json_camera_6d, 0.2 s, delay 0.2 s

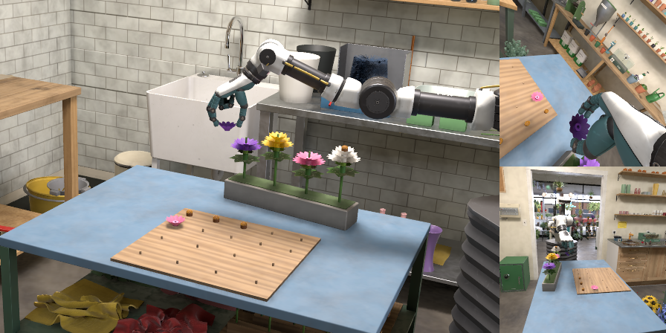R -61 -124 2042, -7 95 32, -100 -8 0, 47, tips 15 16 124, 24 78 125, 6 78 125, -10 41 60, -21 40 54. Base. Camera 1702, 6 -95 -32
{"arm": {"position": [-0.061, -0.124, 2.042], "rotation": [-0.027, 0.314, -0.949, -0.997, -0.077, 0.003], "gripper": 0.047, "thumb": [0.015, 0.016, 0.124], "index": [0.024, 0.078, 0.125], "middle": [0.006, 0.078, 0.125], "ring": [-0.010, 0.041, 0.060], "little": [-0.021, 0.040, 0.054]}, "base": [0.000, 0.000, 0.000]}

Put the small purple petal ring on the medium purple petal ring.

{"arm": {"position": [-0.050, -0.128, 2.083], "rotation": [-0.041, 0.316, -0.948, -0.997, -0.079, 0.017], "gripper": 0.033, "thumb": [0.015, 0.021, 0.123], "index": [0.023, 0.075, 0.125], "middle": [0.006, 0.075, 0.124], "ring": [-0.010, 0.041, 0.060], "little": [-0.021, 0.040, 0.054]}, "base": [0.000, 0.000, 0.000]}
